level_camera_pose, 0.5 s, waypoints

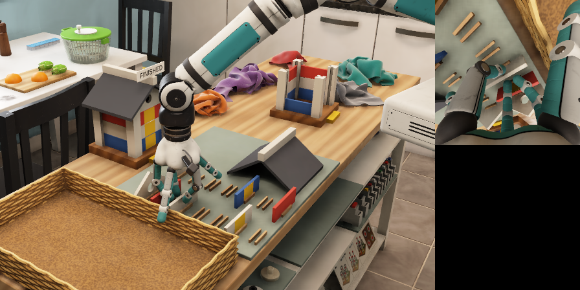R -79 640 1013, 1 100 0, -84 1 54, 21, tips 0 -18 147, 110 -36 132, 11 15 147, -11 15 147, -110 -35 132. Base. Camera 696, 1 45 89, 100 -1 0
R480660503501600500416501554021t500500500i500500500m500500500r500500500l500500500 B500500500

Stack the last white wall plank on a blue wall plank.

R480662503500600500416500554000t500510500i504499496m494491500r506491499l496499497
